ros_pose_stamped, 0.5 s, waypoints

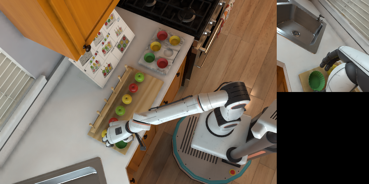R 556 322 66, 2 2 -100, 87 49 2, 78, tips 21 17 176, 34 116 178, 9 116 178, -14 57 94, -30 56 84. Base. Camera 274 475 1460, 19 -30 -93, -93 -35 -8
pose: {position: {x: 0.5561, y: 0.3217, z: 0.0664}, orientation: {x: 0.505, y: 0.863, z: 0.011, w: 0.003}}
gripper: {position: 0.0776}
thumb: {thumb_x: 0.0212, thumb_y: 0.0169, thumb_z: 0.1763}
index: {index_x: 0.0337, index_y: 0.1158, index_z: 0.1779}
middle: {middle_x: 0.0087, middle_y: 0.1157, middle_z: 0.1777}
ring: {ring_x: -0.0141, ring_y: 0.0572, ring_z: 0.0936}
little: {little_x: -0.0300, little_y: 0.0557, little_z: 0.0843}
base: {forward: 0.0000, left: 0.0000, turn_left: 0.000}

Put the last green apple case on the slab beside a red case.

pose: {position: {x: 0.5563, y: 0.3215, z: 0.0445}, orientation: {x: 0.505, y: 0.863, z: 0.010, w: 0.002}}
gripper: {position: 0.0777}
thumb: {thumb_x: 0.0209, thumb_y: 0.0163, thumb_z: 0.1763}
index: {index_x: 0.0337, index_y: 0.1152, index_z: 0.1778}
middle: {middle_x: 0.0087, middle_y: 0.1158, middle_z: 0.1777}
ring: {ring_x: -0.0142, ring_y: 0.0573, ring_z: 0.0929}
little: {little_x: -0.0300, little_y: 0.0558, little_z: 0.0839}
